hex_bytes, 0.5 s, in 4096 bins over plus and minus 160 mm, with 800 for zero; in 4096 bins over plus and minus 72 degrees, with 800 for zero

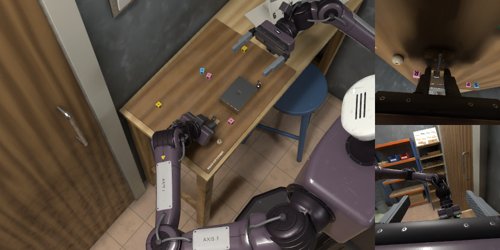R 158 1051 685, -74 7 -67, -66 12 74, 110. L 46 1331 621, 46 71 54, -76 0 65, 24. Base. Camera 1361, -2 91 42, 100 2 0

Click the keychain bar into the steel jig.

8008008008008008000008207FE82F800800800FFF800800800
